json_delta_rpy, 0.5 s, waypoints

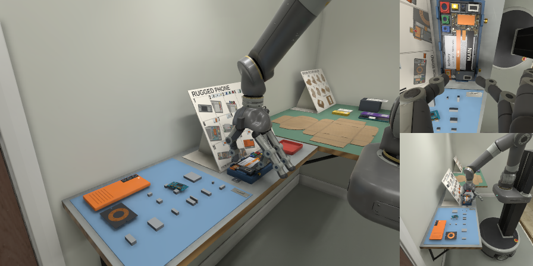R 436 74 865, 0 0 -100, -100 6 0, 58, tips 0 -51 177, 30 121 160, 0 30 178, -30 124 157. Base. Camera 131 664 1183, 61 -72 -33, -76 -65 -1

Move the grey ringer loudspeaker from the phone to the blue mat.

{"arm": {"position": {"x": -0.1, "y": 0.6, "z": 0.0}, "grip": 0.21, "thumb": {"thumb_x": 0.0, "thumb_y": 20.9, "thumb_z": -0.9}, "index": {"index_x": 0.0, "index_y": 4.1, "index_z": -3.7}, "middle": {"middle_x": 0.0, "middle_y": -5.6, "middle_z": 0.0}, "ring": {"ring_x": 0.0, "ring_y": -0.7, "ring_z": 0.8}}, "base": {"forward": 0.3, "left": 0.0, "turn_left": 0.0}}
